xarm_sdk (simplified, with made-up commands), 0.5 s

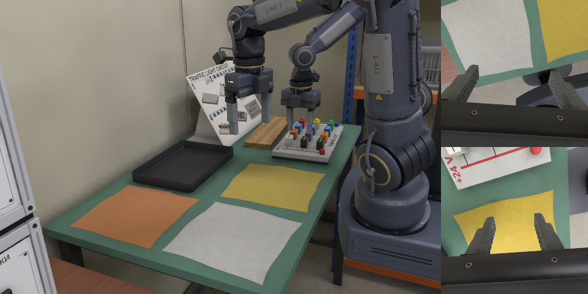R 352 -180 141, 0 0 -100, -99 15 0, 53. L 373 166 263, 0 0 -100, -36 -93 0, 96. Base. Camera 35 970 550, 43 -83 -37, -89 -45 -4
right.set_servo_cartesian([352.5, -180.5, 141.2, 179.9, 0.0, -98.5])
right.set_gripper_position(407)
left.set_servo_cartesian([373.1, 166.2, 263.3, 179.9, 0.2, -21.1])
left.set_gripper_position(742)
base.move(0.0, 0.0, 0.0)

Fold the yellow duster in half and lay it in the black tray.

right.set_servo_cartesian([368.5, -166.5, 117.1, 180.1, 0.3, -94.8])
right.set_gripper_position(430)
left.set_servo_cartesian([375.9, 124.4, 208.0, 180.2, 0.2, -41.0])
left.set_gripper_position(592)
base.move(0.1, 0.1, 0.0)
